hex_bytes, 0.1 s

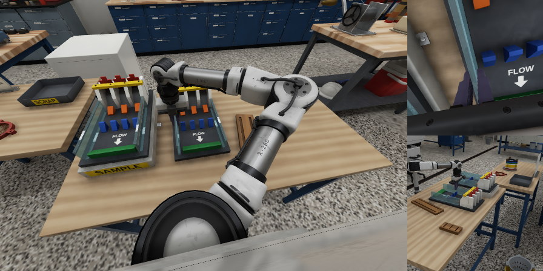R -122 434 418, 1 100 -3, 98 0 18, 10. Base. Head -10 52. Camera 508, 0 78 62, 100 0 0

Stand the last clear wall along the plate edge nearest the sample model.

7F680681D7FD80E800FFF800800800800800
